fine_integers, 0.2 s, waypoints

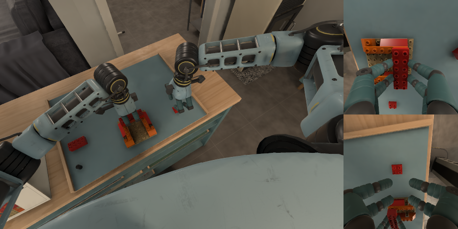R 409 -146 915, -1 10 -99, -100 -9 0, 27, tips 19 -21 109, 19 22 109, -19 21 109, -19 -21 109. L 423 43 896, -1 0 -100, 99 15 -1, 25, tips 18 20 130, 19 -21 130, -19 -21 131, -19 20 130. Base. Head -19 63. Camera 113 -22 1446, 43 -15 -89, -33 -95 0
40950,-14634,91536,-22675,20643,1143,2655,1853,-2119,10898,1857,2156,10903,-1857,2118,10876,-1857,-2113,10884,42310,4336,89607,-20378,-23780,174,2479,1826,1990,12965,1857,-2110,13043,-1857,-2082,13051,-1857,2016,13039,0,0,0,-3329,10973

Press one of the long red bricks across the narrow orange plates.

40952,-14591,91579,-22794,20598,1060,2611,1854,-2124,10892,1857,2114,10888,-1857,2068,10857,-1857,-2049,10865,42220,4110,89446,-20439,-23829,-19,1089,1830,-318,11961,1857,1660,10885,-1857,1598,10899,-1857,-1614,10909,-1,-3,-2,-3322,10970
